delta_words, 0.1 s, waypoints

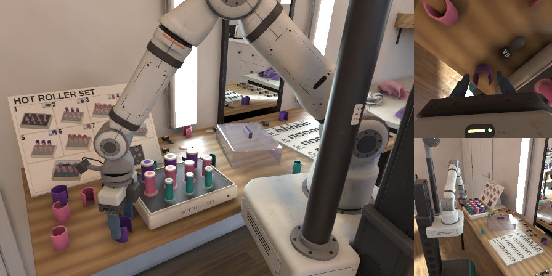R -191 492 567, -1 100 0, 16 0 99, 63. Base. Camera 533, 1 41 91, 100 -3 0

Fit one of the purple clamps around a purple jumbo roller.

R down 8 cw 1 B500500500
